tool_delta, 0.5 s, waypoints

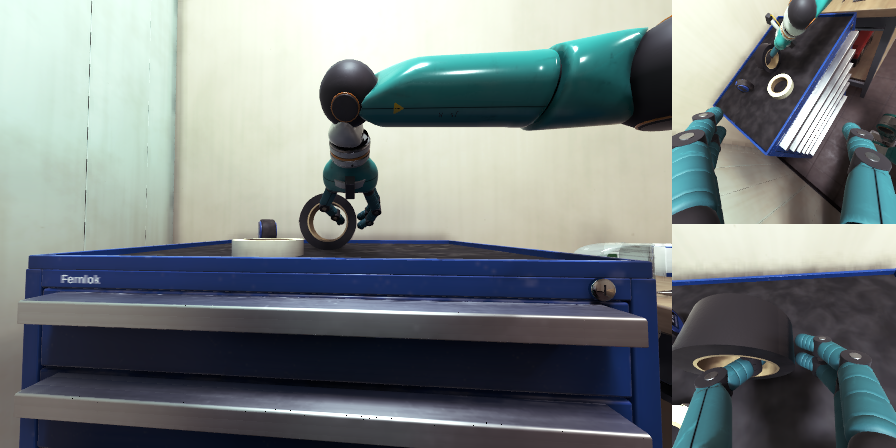R 30 -24 456, 6 60 80, 100 0 -8, 25, tips 0 -21 145, 12 20 146, -12 20 146. L -267 -224 127, 46 65 61, 44 43 -79, 126, tips 0 75 145, 12 -74 147, -12 -74 147. Camera 40, 0 -3 100, 100 0 0

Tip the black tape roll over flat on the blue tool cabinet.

R500501502500500500490t500506500i500495500m500495500 L500500500
